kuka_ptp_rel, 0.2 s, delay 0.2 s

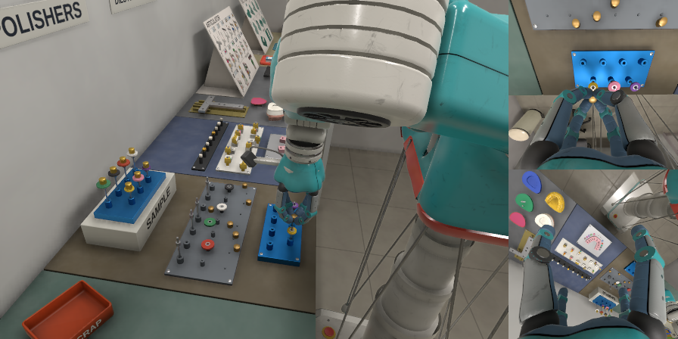R joints 113 73 -75 115 123 -97 -21, 355 -223 1182, 0 0 -100, 0 100 0, 126, tips 0 -73 123, 72 0 123, 0 72 123, -72 0 123. L joints 103 61 -107 132 -89 61 48, 330 199 938, 1 0 -100, 77 -63 1, 8, tips 0 9 124, 10 0 124, 0 -12 123, -11 0 123. Torso joints 454. Camera 293 676 1341, 20 -81 -55, -96 -26 4

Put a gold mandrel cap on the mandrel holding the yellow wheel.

L: PTP_REL {A1 -0.70, A2 -0.39, A3 -0.27, A4 -0.30, A5 -0.92, A6 -0.31, A7 0.26}
L: GRIP(0.0)
